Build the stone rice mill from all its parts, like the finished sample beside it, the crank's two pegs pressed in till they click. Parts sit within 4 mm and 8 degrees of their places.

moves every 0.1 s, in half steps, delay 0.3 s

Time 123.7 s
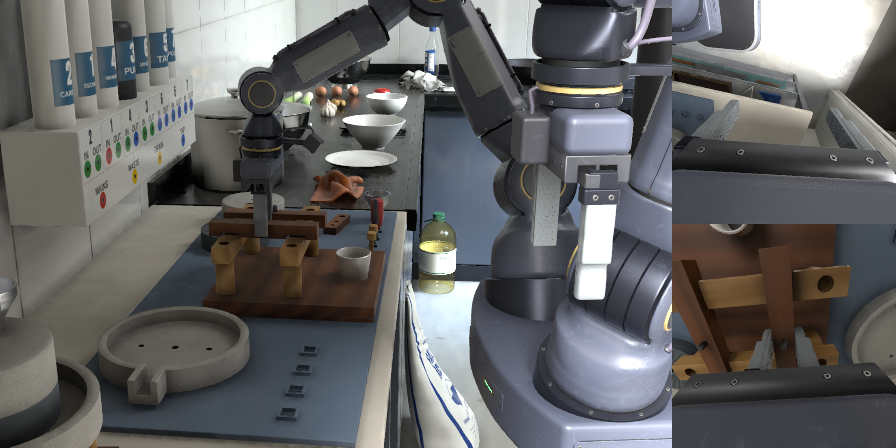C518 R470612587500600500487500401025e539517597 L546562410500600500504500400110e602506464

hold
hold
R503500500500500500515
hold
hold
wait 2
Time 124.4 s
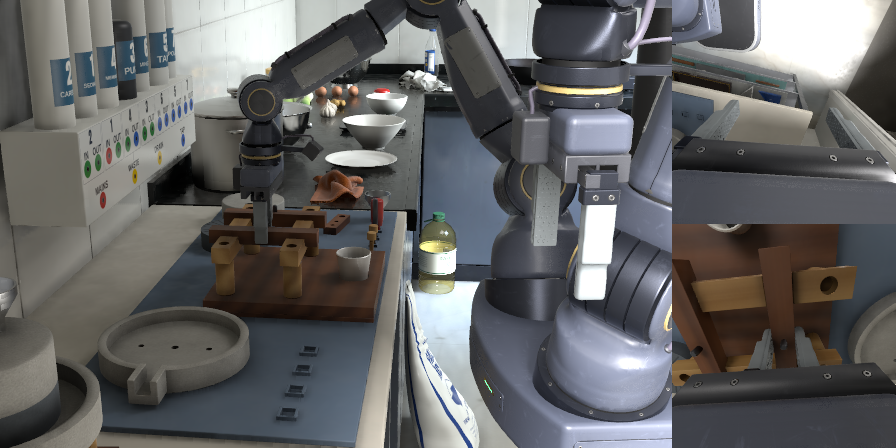C518 R470615587500600500488500401025e538517597 L546562410500600500504500400110e602506464

hold
R500484500 L490506513501504502460
R500458500 L465516536502510506460
R501442492500502503496 L444524556503514508460
R499440478501506504500 L432530570504516509500
R493460460506518511500e514488489 L426534575506518511460
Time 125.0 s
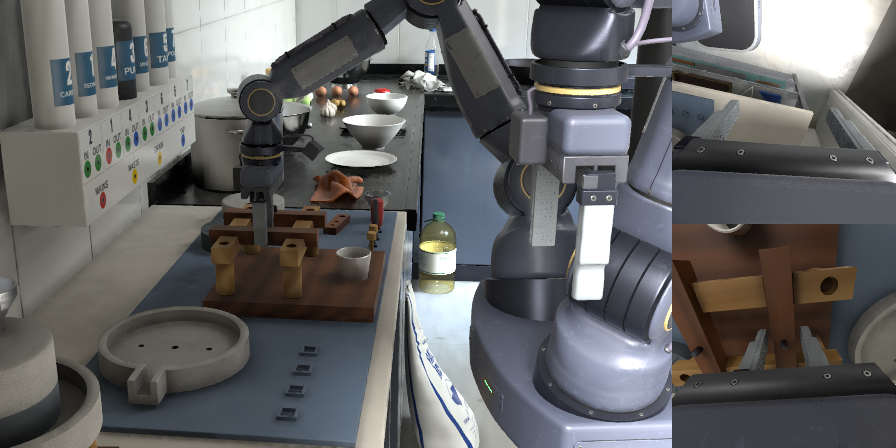C518 R470614587500600500487501401040e538517597 L544562411500600500503500400110e602506464

R486494441513534520500e504490475 L423534574506518511460
R481520424516546528500 L421534575506520511466
R480532413517548530500 L423534577506520511500
R481536410515548531500 L423534577507518512500
R483536413515548531500 L424534576507518512500
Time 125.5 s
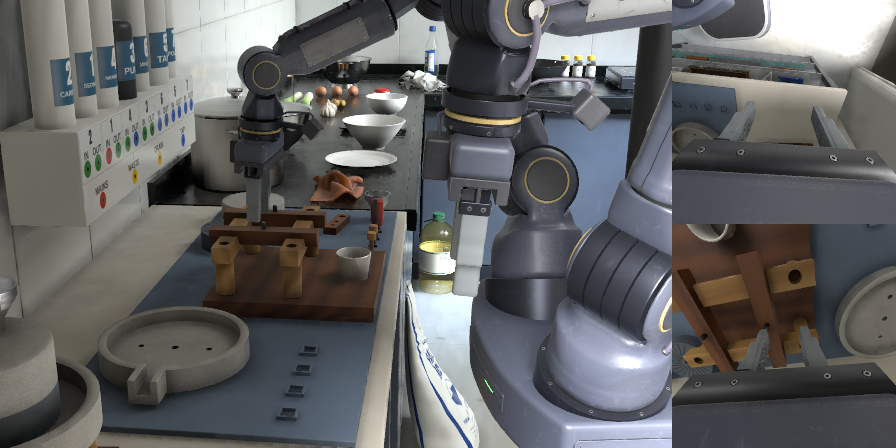C518 R468603579492600506474503404036e542514594 L526571429492600504488503401068e601506459

R485534416514548529500 L424534576506520511500
R486532423514548529500 L424532576504520512500
R489538441512538523500 L423532577504518512500
R494548465507518512500 L423532577507518512500
R498542487 L423532577507520512500
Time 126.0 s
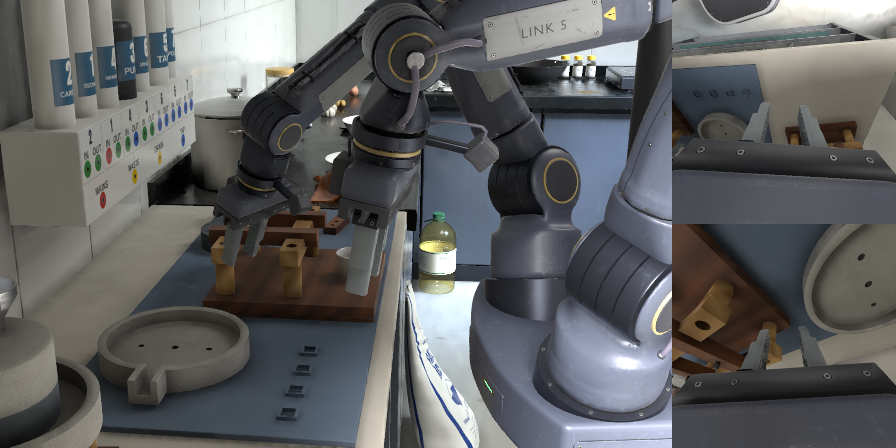C518 R463613555473592529434504425036e534515571 L505580450485598511470506405036e590507447

R502520499 L424532576504518512500
L424532579504518512500
L422532580506520511500
L423534577506520511500e399542488
L423534574504518512500
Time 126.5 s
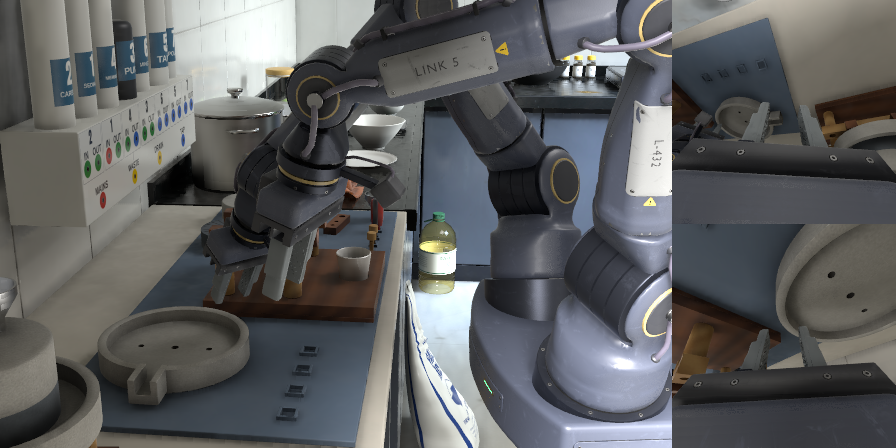C518 R461623546469586540422500438036e529520555 L484590470478596519453506412036e569512436

L423532574504518512500
L423532577504518512500
L423534574504518512500
L423534577507520512500
L423534571507520512500
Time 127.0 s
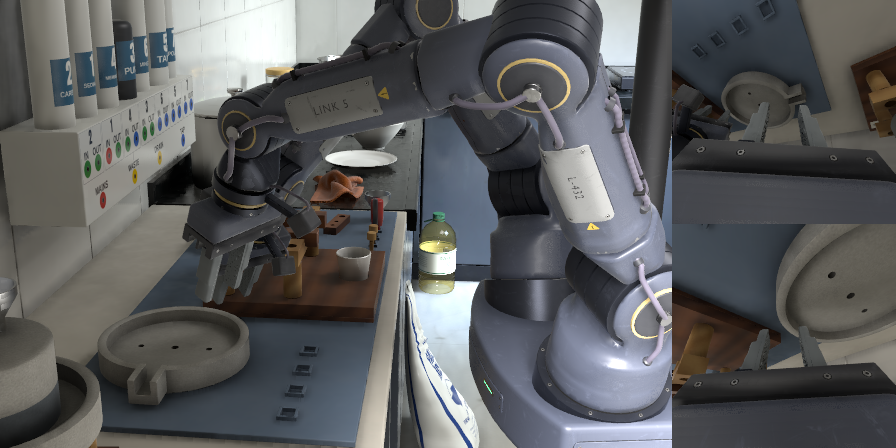C518 R461623546469587539422500438036e529520555 L462599492473592528437505423036e542522435

L419536569504520512500
L418542553503514510500
L414554531
L418558511
L434554499
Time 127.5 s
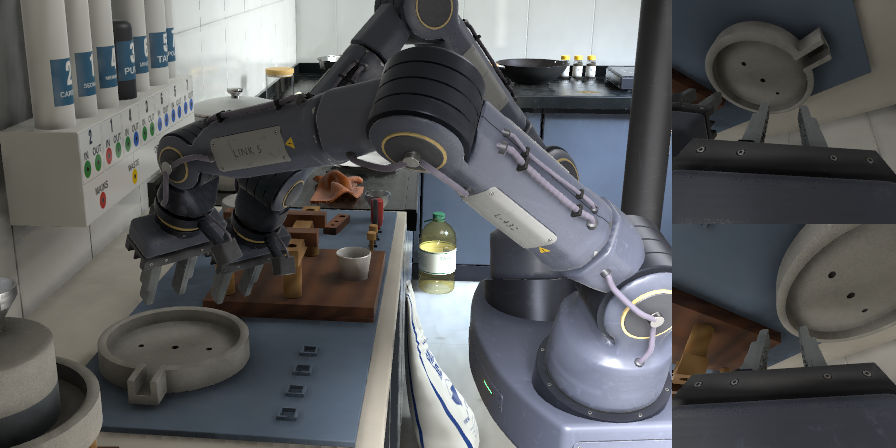C518 R461623546469587539422500438036e529520555 L441609512470588538423502436036e519537444

L458540494
L484518495
hold
hold
hold
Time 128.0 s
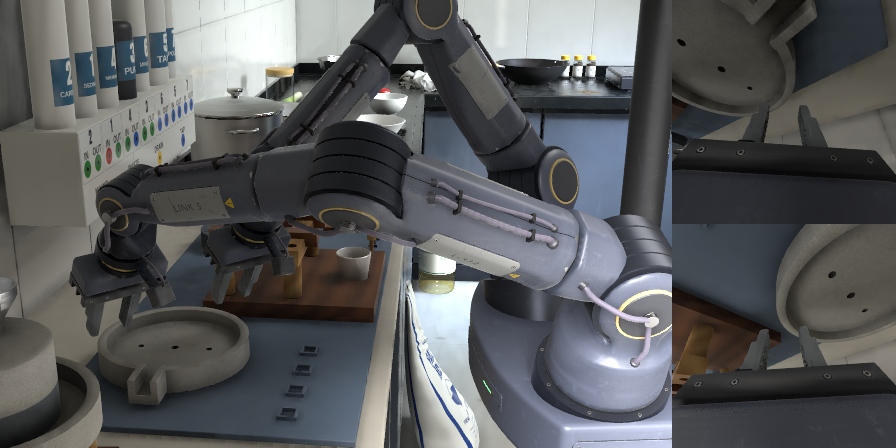C518 R461623546469587539422500438036e529520555 L422623516470587539422501438036e506554453

hold
hold
L503496500
hold
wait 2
R503520500 L503520500500502500500
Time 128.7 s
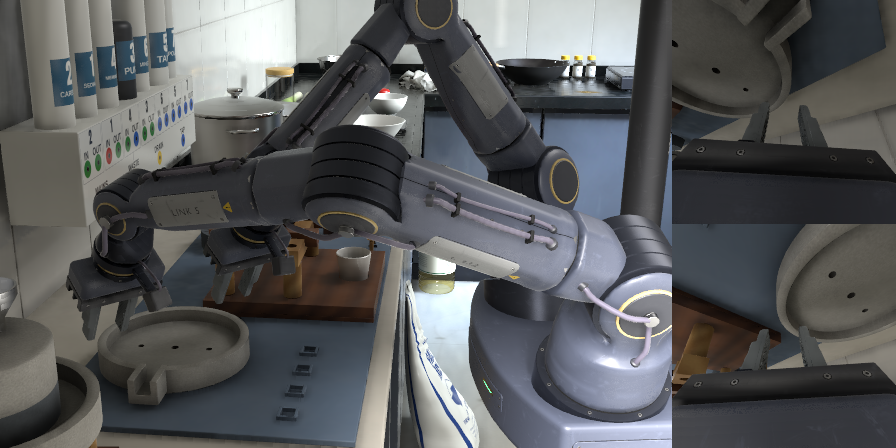C518 R461623546469587539422500438036e529520555 L422623516469587539422500438036e506555453

R503542500500502500500 L503542500
R501552502 L500552500e488534497
R501548502 L500548500
R504528502 L502528499
R506508501
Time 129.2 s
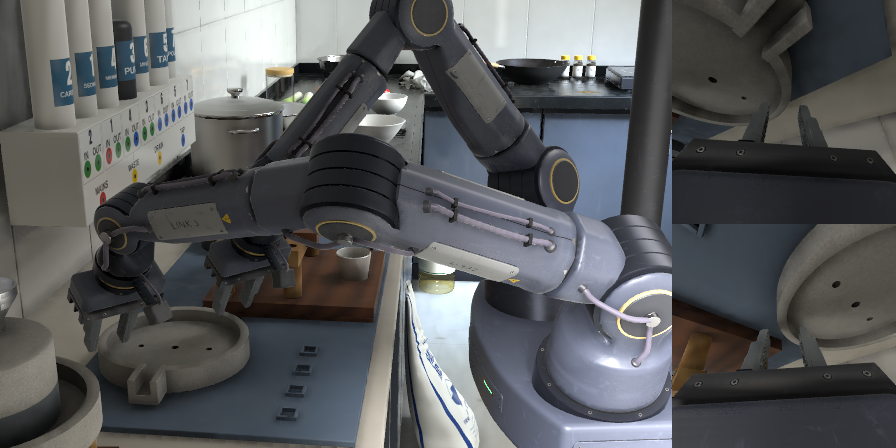C518 R461629546469587540421500438036e527522553 L422629516469587539421500438036e505557453

R503498500498500501500
R501498502498500501464 L501498502500500500464
R501498502
hold
hold
